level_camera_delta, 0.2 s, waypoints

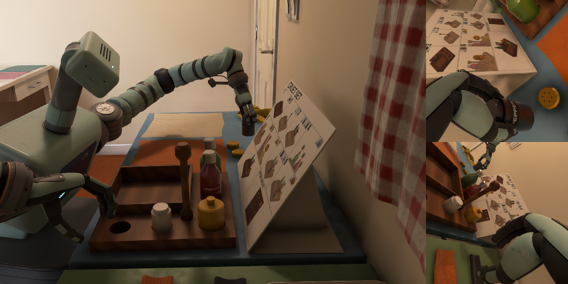R -187 310 462, 40 91 8, 63 -33 70, 40, tips 13 13 104, 18 66 105, 4 65 105. L 102 368 1108, 21 98 7, -29 0 96, 35, tips 13 -14 104, 19 -61 105, 4 -62 105. Base. Camera 482, -1 37 93, 100 2 0

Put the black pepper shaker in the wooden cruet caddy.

R500500500500500500499t500500500i500500500m500500500 L463499477499507501485t501483496i499511497m499506499 B500500500
